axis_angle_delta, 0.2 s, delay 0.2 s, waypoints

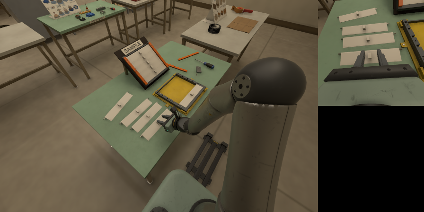R 283 425 69, 0 81 -59, 100 0 0, 36. Base. Camera -12 197 711, 45 38 -81, 64 -77 0

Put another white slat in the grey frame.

position: -0.7 0.0 -0.5; rotation: 0.50 0.79 0.37 0.2
base: -0.1 0.0 0.0
